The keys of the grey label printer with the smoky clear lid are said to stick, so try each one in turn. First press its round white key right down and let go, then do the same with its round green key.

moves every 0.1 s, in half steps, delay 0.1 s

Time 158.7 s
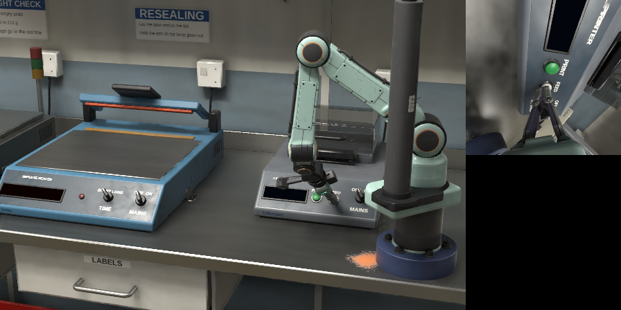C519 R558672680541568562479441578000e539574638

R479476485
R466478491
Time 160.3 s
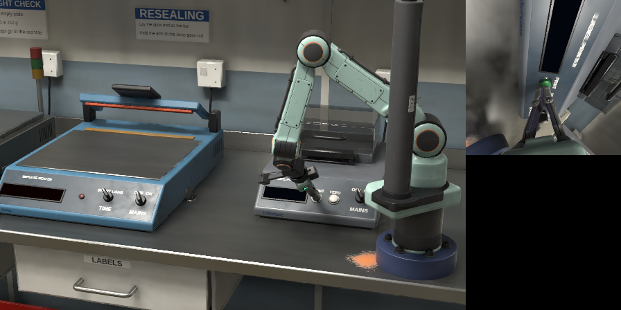C519 R547671682541567562480441578000e539575638

R501510508
R501510508
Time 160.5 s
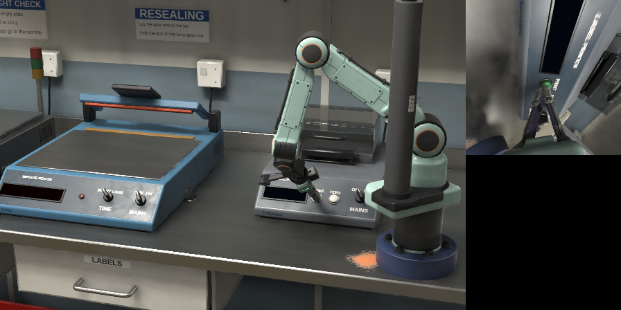C519 R547672683541567562480441578000e538576638

R502508506
R502508506
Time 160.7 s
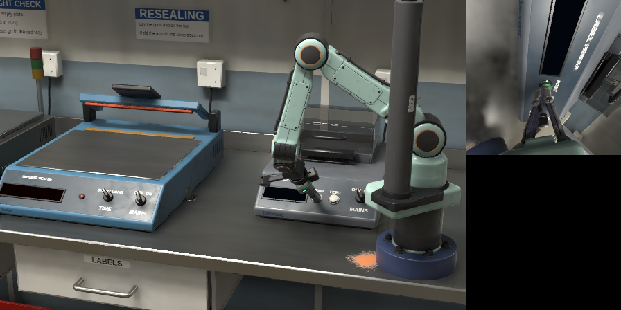C519 R547672683541567562479441578000e538576639

R503508507
R500500500
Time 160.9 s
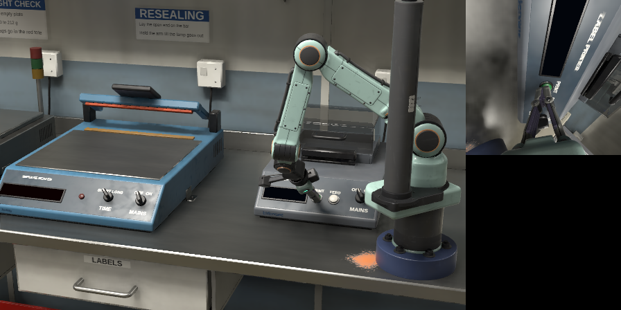C519 R548673684541567562480441578000e538576639

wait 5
R500500500
R500492494
R496484486
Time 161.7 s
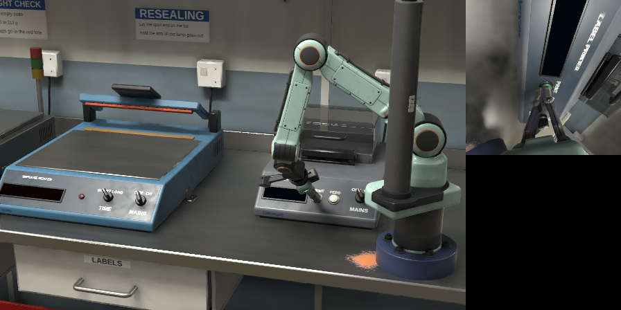C519 R547672683541567562480441578000e538576639

R497478482
R494478481
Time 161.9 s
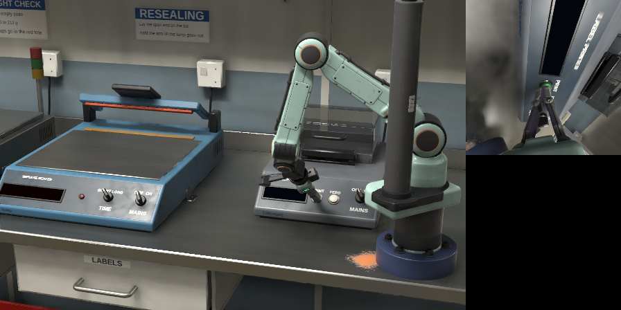C519 R547671682541568562480441578000e539574638

R496484486
hold
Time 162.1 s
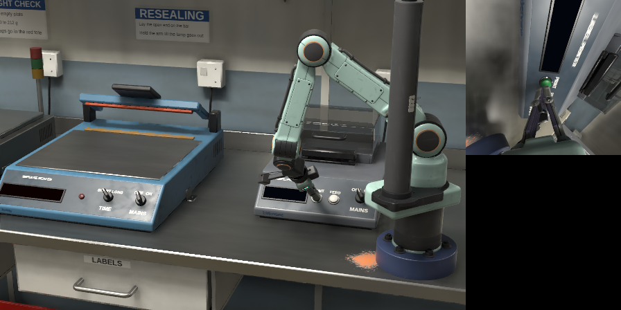C519 R547669681540568562479441578000e540573637

hold
hold
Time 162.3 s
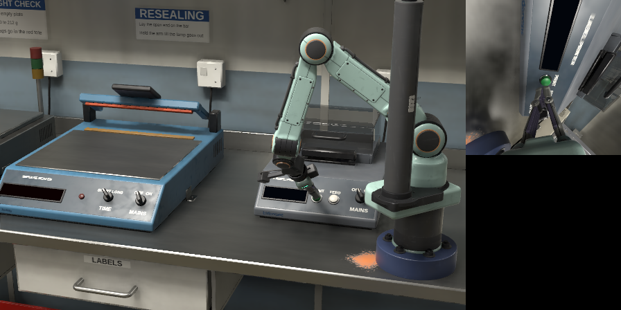C519 R547669680540568562479441578000e540573636

R497486493500500500540
R495472483500500500540
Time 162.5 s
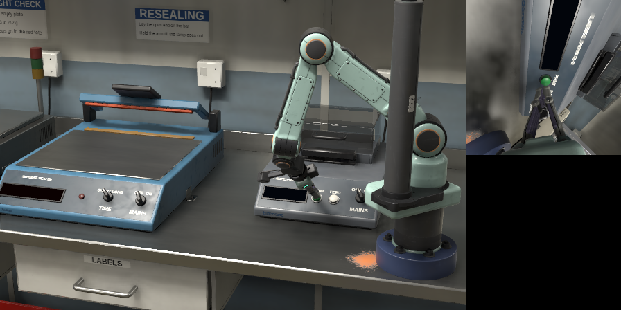C519 R547668680541568562480441578000e541572636

R491452469500500500540
R488438462500500500540
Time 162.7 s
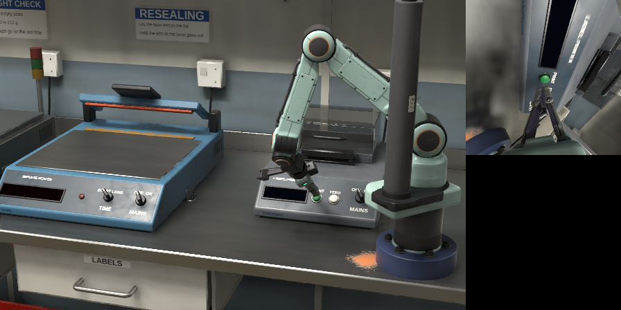C519 R546665678540568562479441578009e543570635

R489428457500500500540
R489426459500500500540
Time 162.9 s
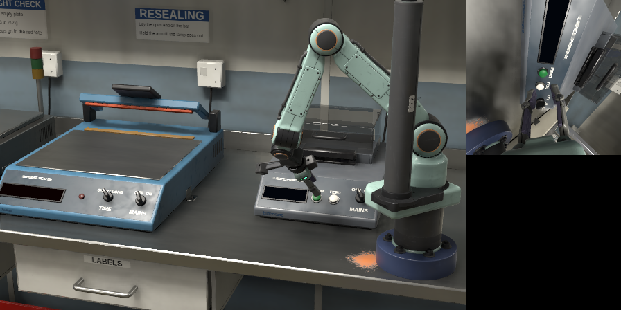C519 R545659674540568562480441578046e547566632

R492436466500500500540
R493452477500500500530
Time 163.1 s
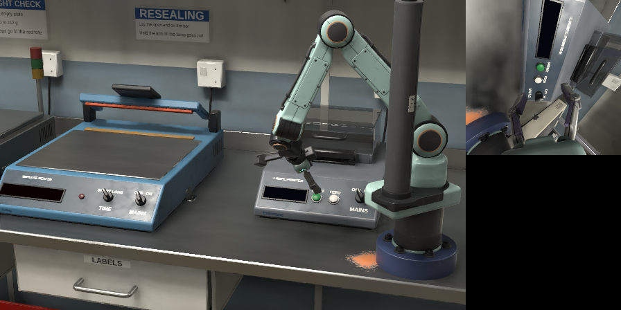C519 R544652670540568562480441578089e551562630

R495472487
R498486494
